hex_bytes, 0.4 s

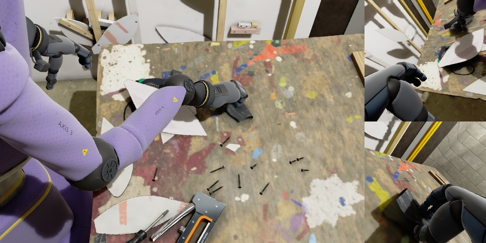R 107 861 610, 23 97 9, 91 -25 33, 24, tips 17 23 105, 26 62 107, 7 62 107. L -271 727 605, -9 99 -10, -64 -13 -75, 83, tips 17 11 104, 26 -92 107, 7 -92 107. Camera 881, -1 84 54, 100 1 0

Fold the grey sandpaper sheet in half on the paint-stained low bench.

7FF8127AFB787F280AB1E8008008008008008008008008008037FC802800800800000800800800800800800800800800
